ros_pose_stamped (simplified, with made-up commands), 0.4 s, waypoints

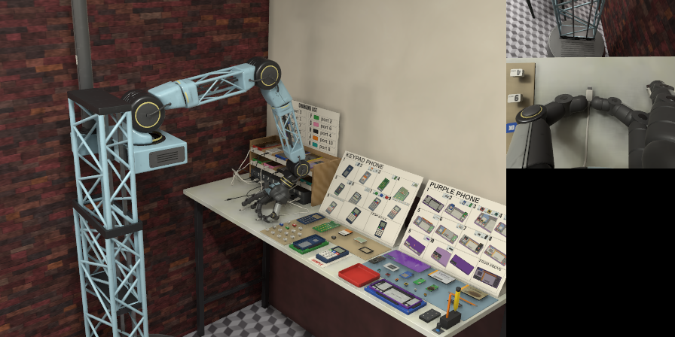R 583 -15 8, -57 18 -80, 11 98 14, 5, tips 0 -17 157, 30 108 170, 0 11 160, -30 116 164. Camera -784 -1840 1063, 55 76 -34, 81 -58 1
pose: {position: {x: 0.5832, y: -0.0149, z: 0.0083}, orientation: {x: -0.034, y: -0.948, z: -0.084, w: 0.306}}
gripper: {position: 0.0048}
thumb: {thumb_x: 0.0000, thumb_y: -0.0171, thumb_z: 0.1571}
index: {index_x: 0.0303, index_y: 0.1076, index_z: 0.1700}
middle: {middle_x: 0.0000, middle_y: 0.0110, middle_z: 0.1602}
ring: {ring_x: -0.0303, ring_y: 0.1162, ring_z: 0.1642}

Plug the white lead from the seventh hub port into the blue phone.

pose: {position: {x: 0.5824, y: -0.0151, z: 0.0130}, orientation: {x: -0.034, y: -0.948, z: -0.084, w: 0.306}}
gripper: {position: 0.0005}
thumb: {thumb_x: 0.0000, thumb_y: -0.0076, thumb_z: 0.1522}
index: {index_x: 0.0303, index_y: 0.1002, index_z: 0.1746}
middle: {middle_x: 0.0000, middle_y: -0.0035, middle_z: 0.1517}
ring: {ring_x: -0.0303, ring_y: 0.1082, ring_z: 0.1698}
